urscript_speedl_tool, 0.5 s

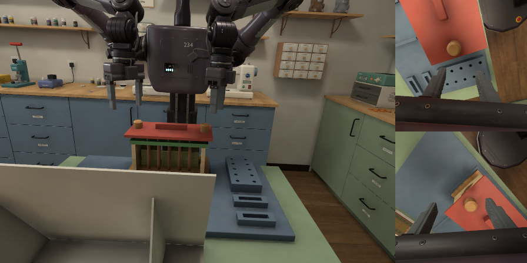R -212 168 713, 0 100 -1, 66 1 75, 80. L 68 167 708, -1 100 0, 41 0 91, 49. Base. Camera 409, 2 33 94, 100 -5 0

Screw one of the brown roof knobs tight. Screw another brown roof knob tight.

speedl(in_tool([0.098, -0.066, -0.044, -0.01, 0.00, -0.56]), a=5) # right
rq_move(69) # right
speedl(in_tool([-0.103, 0.053, -0.044, 0.01, 0.00, -0.55]), a=5) # left
rq_move(71) # left
set_base([0.000, 0.000, 0.000])
